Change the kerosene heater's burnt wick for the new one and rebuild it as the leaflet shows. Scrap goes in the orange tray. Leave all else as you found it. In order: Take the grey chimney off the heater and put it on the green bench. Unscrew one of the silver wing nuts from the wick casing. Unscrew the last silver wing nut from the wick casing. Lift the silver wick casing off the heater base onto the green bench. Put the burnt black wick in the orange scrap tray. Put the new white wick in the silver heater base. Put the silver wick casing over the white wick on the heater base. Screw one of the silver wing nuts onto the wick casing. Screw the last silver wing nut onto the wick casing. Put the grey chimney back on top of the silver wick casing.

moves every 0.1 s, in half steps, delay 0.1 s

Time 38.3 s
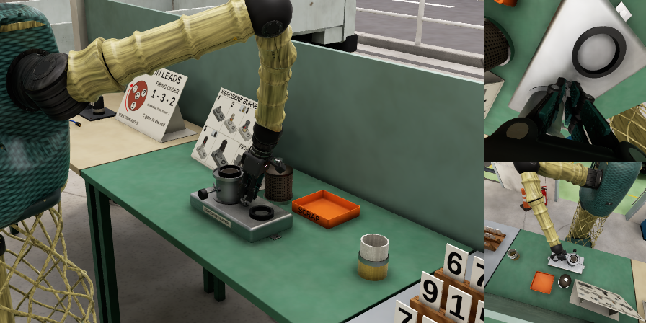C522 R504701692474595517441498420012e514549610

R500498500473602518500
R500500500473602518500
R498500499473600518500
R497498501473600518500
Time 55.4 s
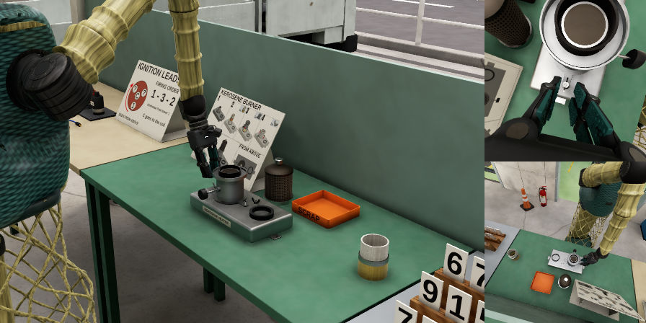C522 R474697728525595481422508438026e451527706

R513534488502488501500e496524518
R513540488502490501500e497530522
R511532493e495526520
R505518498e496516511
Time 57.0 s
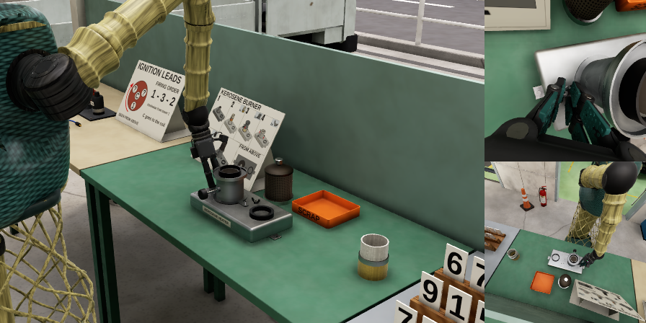C522 R477705725526595483533475409013e469535698

R500502500471398517500
R500500500473398518500
R500500500473400518500e529510476
R500500500473402518500
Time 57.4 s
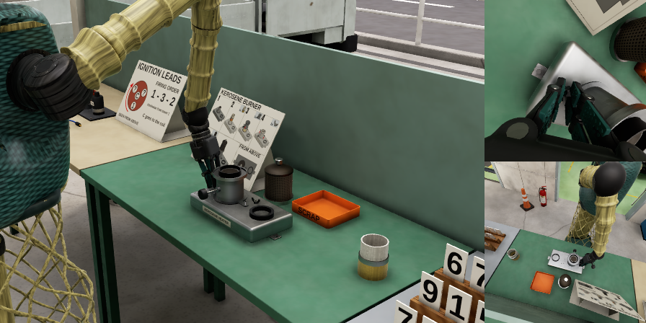C522 R477705725526595483584469455012e474537695

R500500500473404518500
R500498500473406516500e520508486
R495486502484442509500
R492472504497486503500
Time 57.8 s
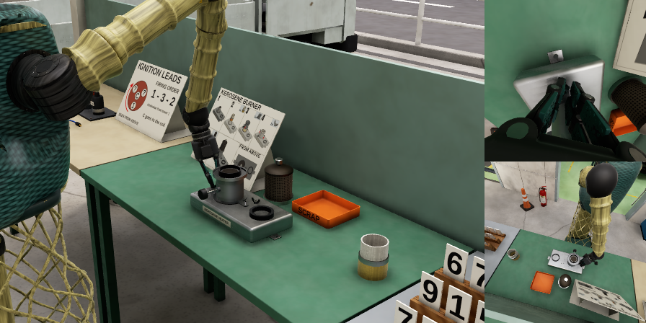C522 R477705725526595483592481533012e480539690

R492476504501506498500
hold
R497500501500502500500
hold
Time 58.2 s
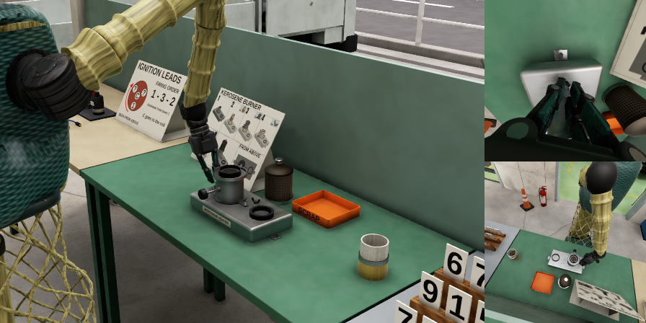C522 R475701726526595483593480532012e479537689

R500498500502502501500
R500498500510534495500
R500498500520574486500e483492511
R499500502525596483500
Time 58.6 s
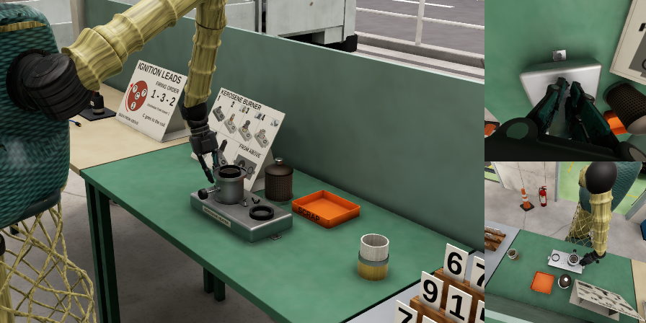C522 R476701726525595483595478522012e478536689

R497500501527600482500
R498500499529602483500e469486521
R498500499527602482500
R500500500527602482500e466488524
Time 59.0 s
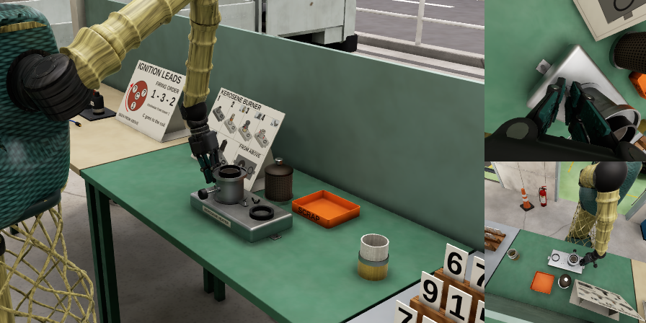C522 R476701726526595483580469449012e472534694

R500498500527602482500
R500498500527602482500e456486529
R500498500527602482500
R497500501529602483500e446490534
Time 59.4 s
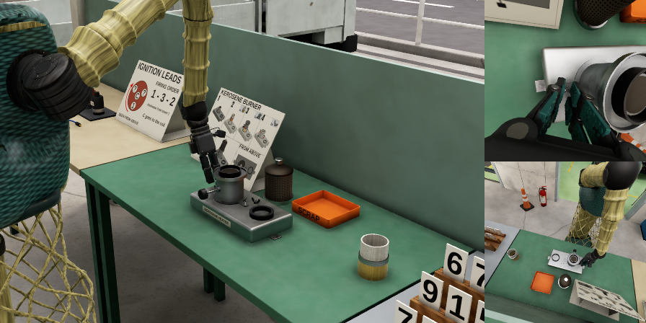C522 R476701726526595483508480402012e461531701

R497500501527600482500
R500500500527602482500
R499498502527602482500
R499498502527600482500e434498537
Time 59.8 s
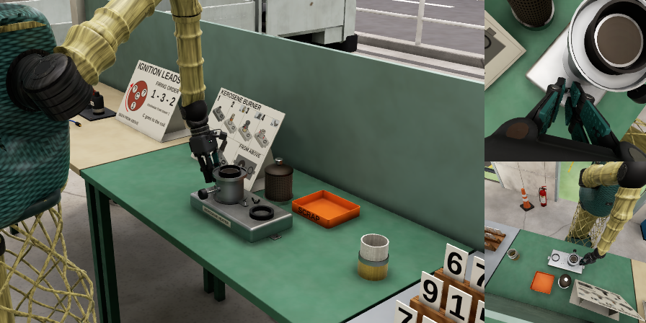C522 R476701726526595483436503423012e447529710

R500500500527600482500
R500500500527602482500
R498500499527602482500
R498498499527600482500
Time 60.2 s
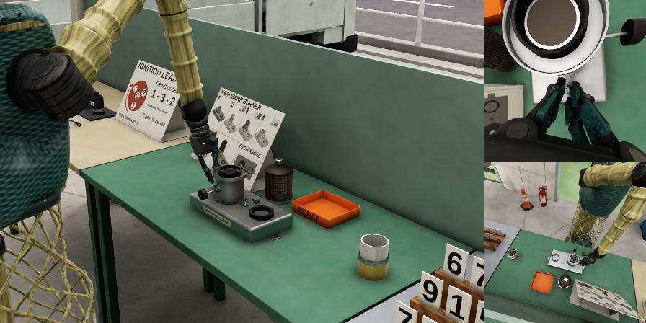C522 R476701726526595483404522481012e437530715

R498500499527600482500
R499500502527602482500
R500500500527602482500e465508515
R500500500527598482500e478506509
